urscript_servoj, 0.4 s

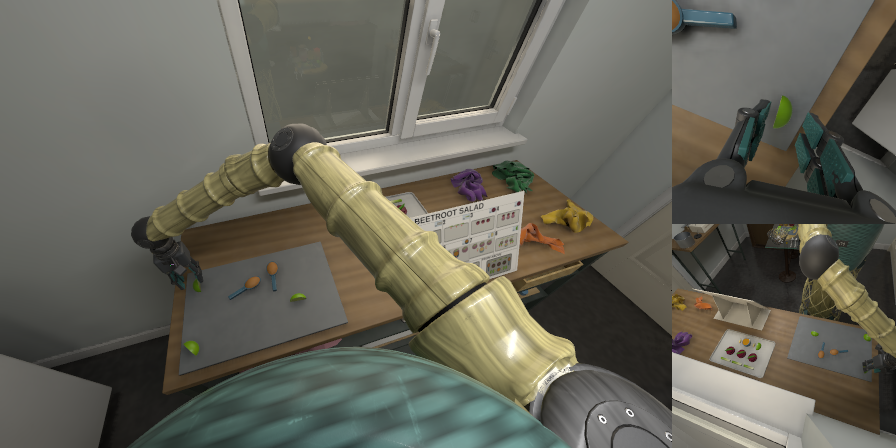R joints 94 -14 56 71 -72 -60 -112, 674 337 68, -1 -1 -100, -20 98 -1, 45. Torso joints 833. Base. Head -15 48. Camera 126 -20 819, 65 -17 -74, -26 -97 0
servoj([1.6460, -0.2493, 0.9824, 1.2444, -1.2628, -1.0432, -1.9587])
rq_move(152)
set_torso([0.833])
set_base([0.000, 0.000, 0.0000])
set_head([-0.2614, 0.8378])

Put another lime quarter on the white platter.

servoj([1.6382, -0.2555, 0.9698, 1.2401, -1.2733, -1.0239, -1.9517])
set_base([0.000, 0.000, 0.0003])
